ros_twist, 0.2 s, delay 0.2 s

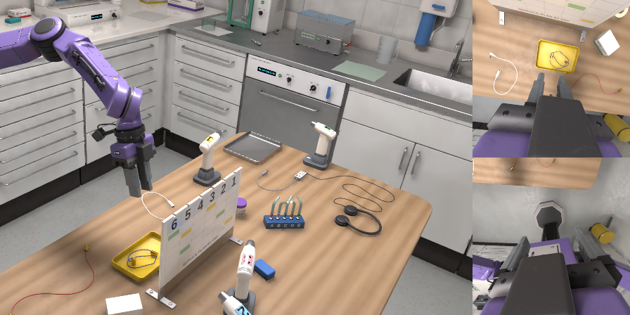R 349 -86 493, 0 0 -100, 0 -100 0, 94. L 675 170 179, 25 -6 -97, -23 -97 0, 29. Camera 1126 -683 813, -23 85 -48, 94 32 12

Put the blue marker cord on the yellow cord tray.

finished: true
